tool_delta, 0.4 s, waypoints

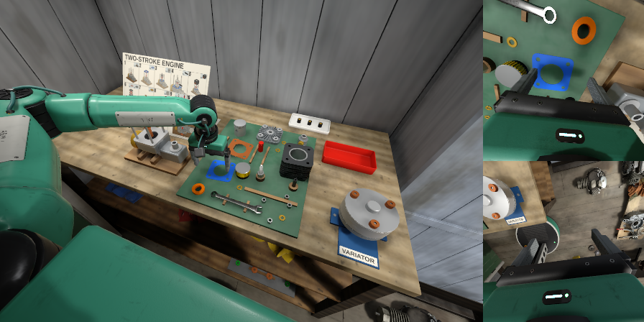R 520 294 82, 0 100 0, 93 0 -37, 110. L -103 495 453, 0 100 0, -97 0 24, 103. Base. Head 22 46. Camera 547, 0 73 69, 100 0 0

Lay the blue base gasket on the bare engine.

L496493496500500448500 B500500500 E500500
